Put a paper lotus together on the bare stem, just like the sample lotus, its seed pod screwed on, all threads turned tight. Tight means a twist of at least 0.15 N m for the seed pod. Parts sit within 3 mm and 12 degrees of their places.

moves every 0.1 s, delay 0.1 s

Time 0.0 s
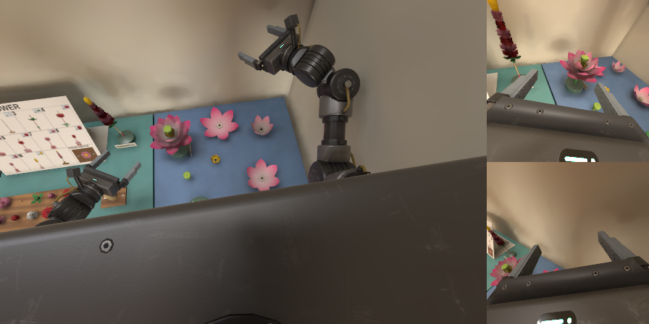C568 R507614393436526572570482569110e556632292 L397669323532532589594502466110e362606214 E491568

hold
L505504500498500501500
L512511501494500502460
L523519502489499503460
L532527502485499505460
L538533501482499506466
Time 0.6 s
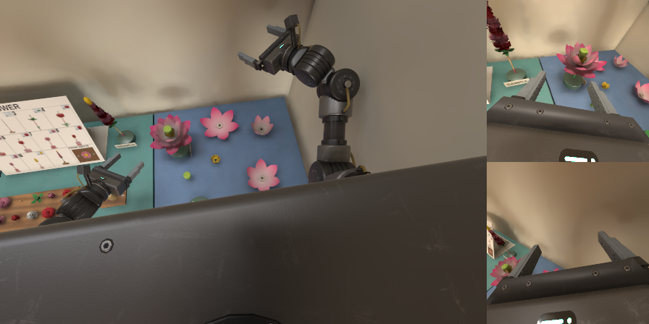C568 R507614394436526572570482569110e556632292 L403674324530542586594502466074e363607216 E491568

L539534502481499506500
L539535502480499506500
L540536501480499506500
L540536500480499506500
L539535500480499506500
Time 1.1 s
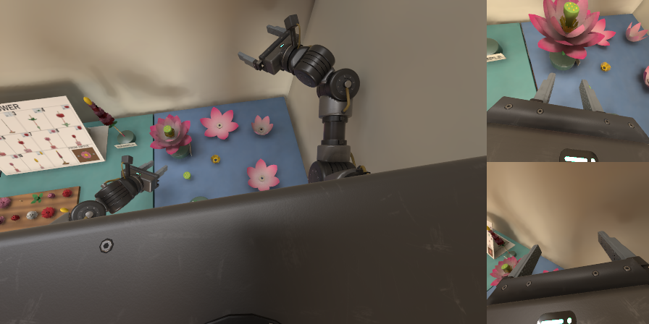C568 R507614394436526572570482569110e556632292 L422691325523569569595500468048e372618226 E491568

L538534500481499506500
L535532500482499506500
L529528500484499505500
L520522500488499504500
L511514499492499503500
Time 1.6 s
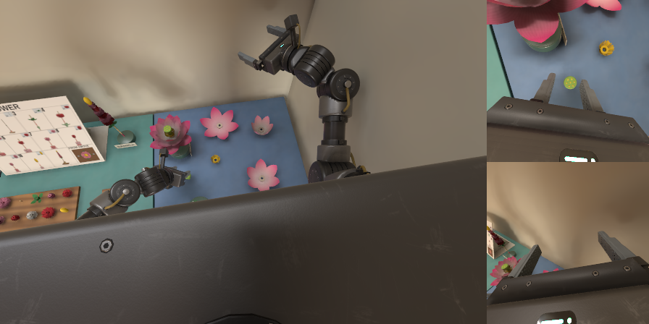C568 R507614393436526572570482569110e556632292 L438707325515587546595500469048e387628241 E491568

hold
L501501500
hold
hold
L500508500
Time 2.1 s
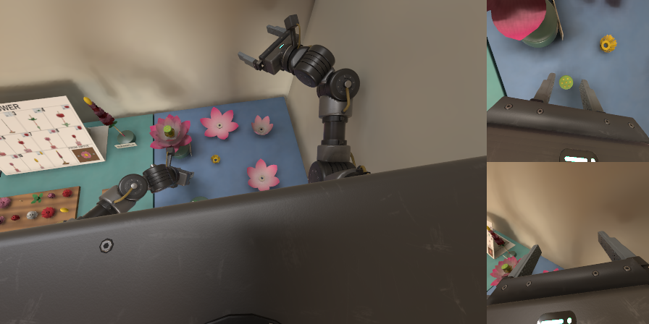C568 R507614394436526572570482569110e556632292 L440709325513590542595500470048e391630245 E491568

L500516500500501499500
L500521499
L499519500
L500514499
L500509500
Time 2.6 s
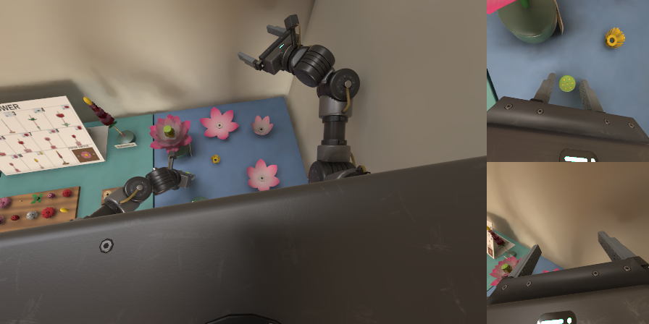C568 R507614394436526572570482569110e556632292 L440717325514590542595500469048e393631246 E491568

hold
hold
hold
L500500500500500500460
L500500500500500500460
L500500500500500500460
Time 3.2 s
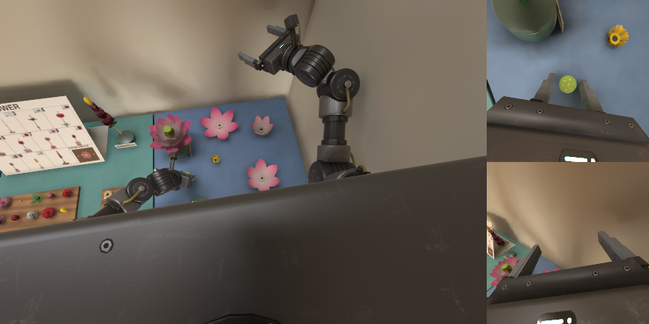C568 R507614394436526572570482569110e556632292 L440719325514590542595500469046e394631246 E491568

L500500500500500500461e502502497
hold
hold
hold
hold
L500489500
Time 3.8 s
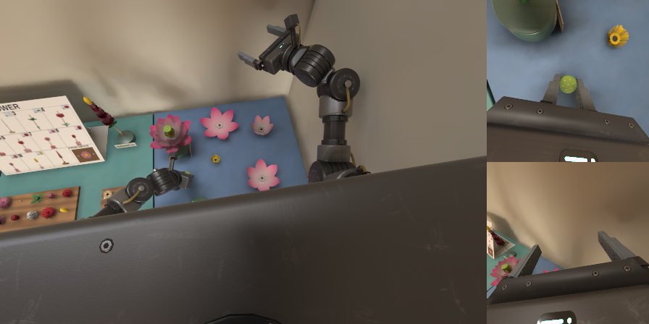C568 R507614394436526572570482569110e556632292 L440718325514590542595500469029e395632246 E491568

L500477499
L499462497500501500500
L498454494500503500500
L497446492500504500500
L497443490500505500500e479488496
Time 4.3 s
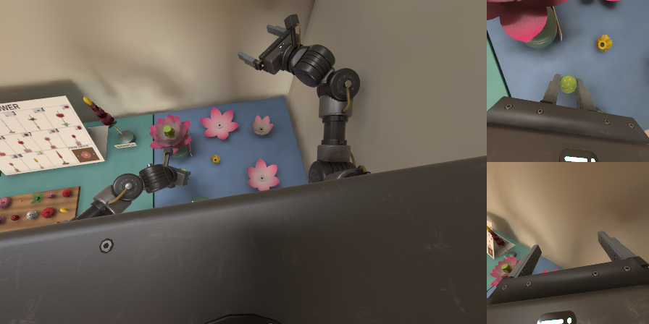C568 R507614394436526572570482569110e556632292 L440703323515590542594500467029e389629244 E491568

L497441489500506500500e481487502
L496441489500506500500e482486510
L496447490499505500500e483484519
L496454491499504500500
L497463493499503500500e484480527
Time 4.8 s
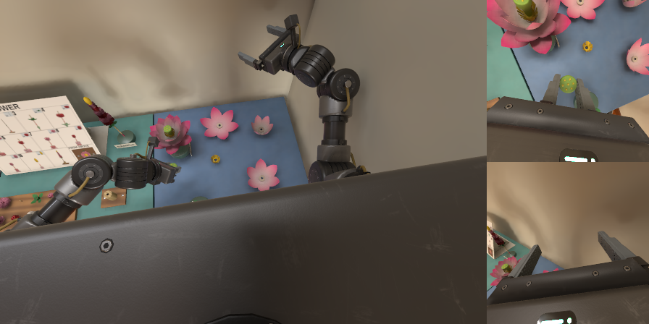C568 R507614394436526572570482569110e556633292 L438676318518589541591500459029e379623245 E491568

L496474494499503500500e483480525
L498487496e489486517
L499495498499501500500e495493509
hold
hold
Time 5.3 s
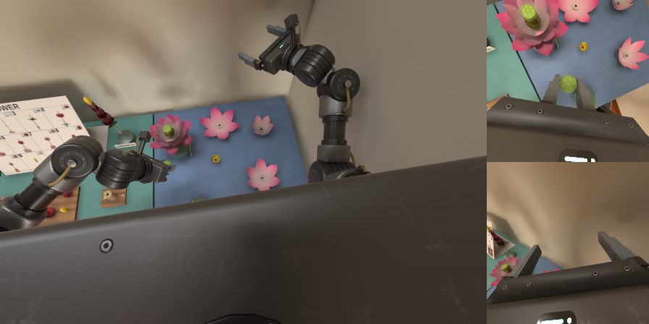C568 R507614393436526572570482569110e556632292 L437667316519590540590500456029e373615254 E491568

hold
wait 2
B499500504
B498500511
B497500520
R499499499 B496500528
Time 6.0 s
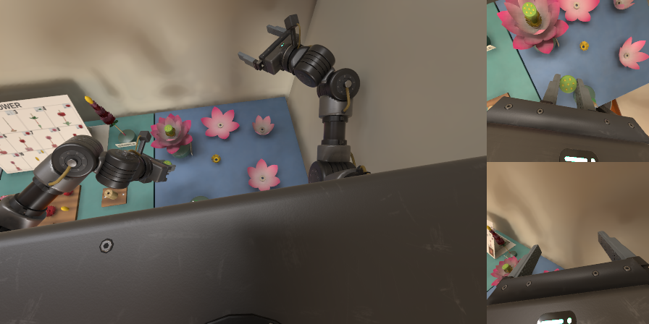C568 R507614393436526572570482569110e556632292 L437667316519590539590500456029e373615254 E491568

L499500499 B495500536
B494500544
R499499499 B493500550
R499500499 B492500557
R499500499 L499499499 B491499564
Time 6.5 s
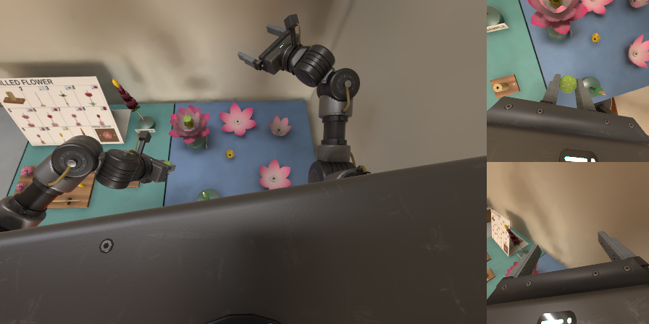C568 R507614393436526572570482569110e556632292 L437667316519590539590500456029e373615254 E491568

B490499568
B490499573
B489499576
R500499500 B489499580
B488499582
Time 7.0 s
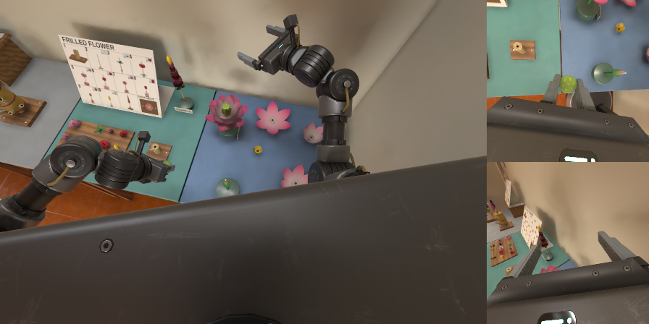C568 R506614393436526572570482569110e556632292 L437667315520590539590500456029e373615253 E491568

B488499585
L500500499500499500500 B487499585
B488499585
B488499585
B488499583
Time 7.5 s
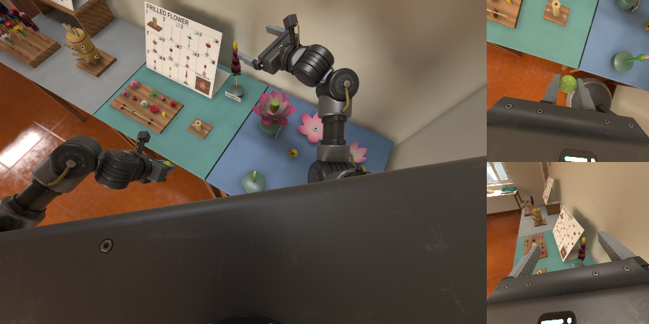C568 R506614394436526572570482569110e556632292 L437667315519590539590499457029e373615254 E491568

B488499581
B489499579
B490499573
B490499569
B491499563
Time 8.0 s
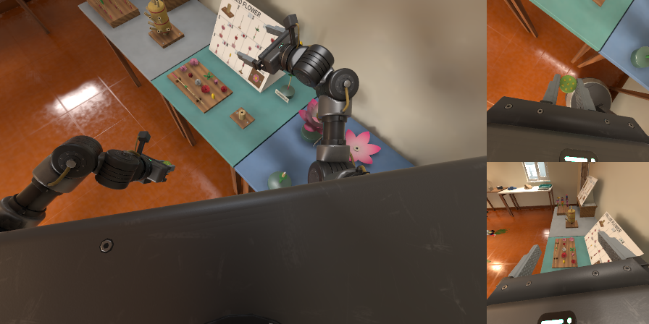C568 R506614394436526572570482569110e556632292 L437667316519590540590499457029e373615254 E491568

B492499558
B492499552
R501500500 L501500501 B493499545
B495499537
R502500500 B496500529
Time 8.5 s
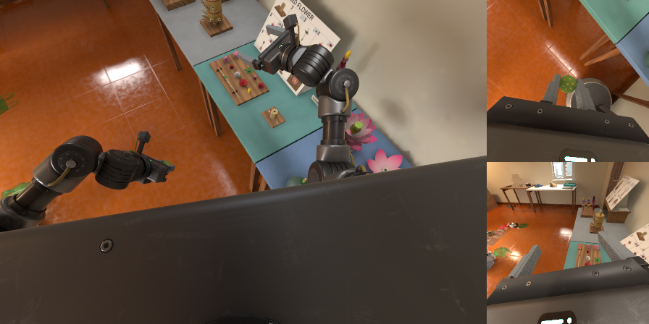C568 R506614394436526572570482569110e556632292 L437667316519590540590499457029e373615254 E491568

B497500522
B498500514
R502500500 L501500500500501500500
hold
hold
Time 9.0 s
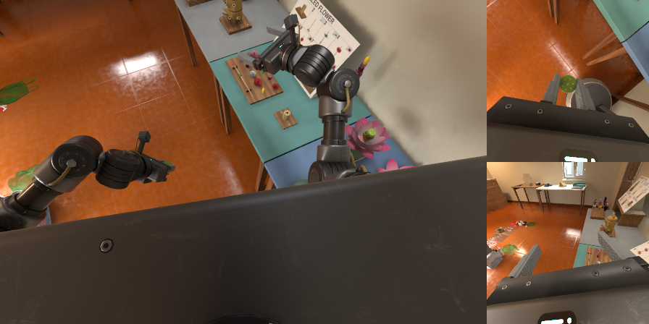C568 R507614394436526572570482569110e556632292 L437667316519590540590500457029e373615254 E491568

hold
hold
L500500500
hold
hold
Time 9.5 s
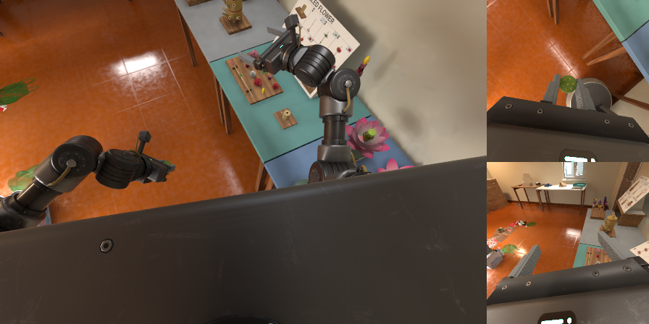C568 R507614393436526572570482569110e556632292 L437667316520590539590500456029e373615254 E491568

E498498
E485482
E464458
E446436
E443432
E458450
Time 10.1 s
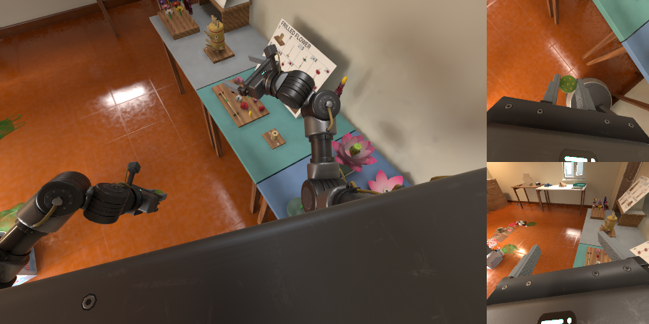C560 R489616391428526564562482577110e550634296 L429669306515590541594500467029e372617237 E484560

hold
hold
hold
hold
hold
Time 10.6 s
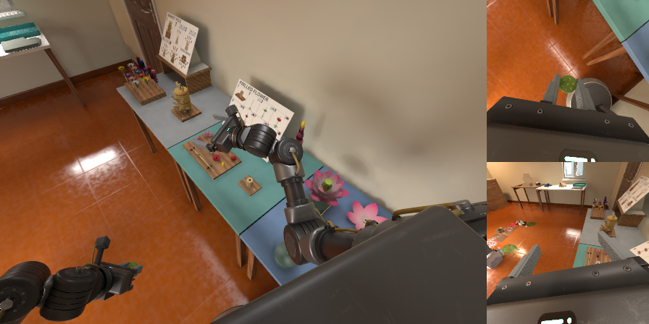C550 R466619385419526553550482585110e540637300 L419672292509590543598500481029e373620216 E476550

hold
R507505494498501499500e512503498
R514512487497502497500e524506494
R524520477495503495500
R531526470493503494465
R535530466491504493500
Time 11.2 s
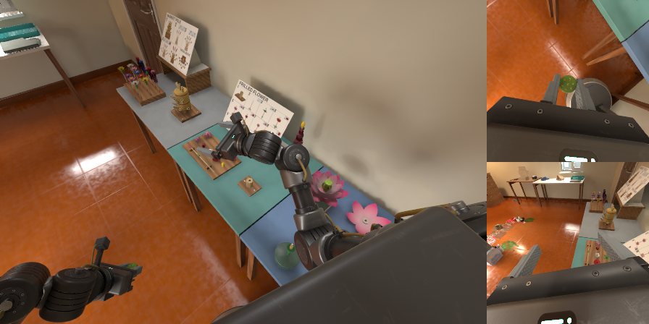C550 R472625379422533554552484584110e547640297 L419672292509590543598499481029e373620216 E476550

R537532464490504492500e530510474
R537533464490505492500
R538534463490505492500
R539534463491504492500
R539534463491504492500e535502473
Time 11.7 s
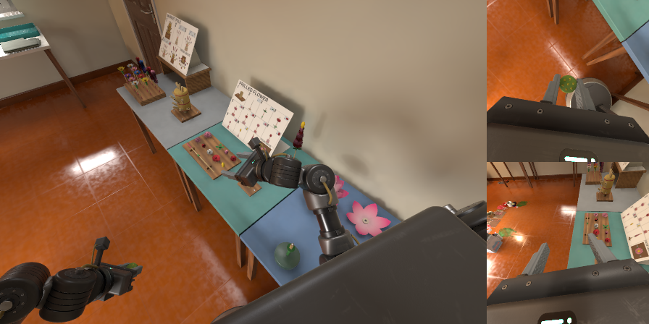C550 R490640362432550553557490582075e562644284 L419672292509590543598499481029e373620216 E476550

R539534463490504492500e533500472
R539534463490505492500e540496474
R539534462490505492500e547492474
R539534462490505492500e543491472
R538533462490504492500e532491468
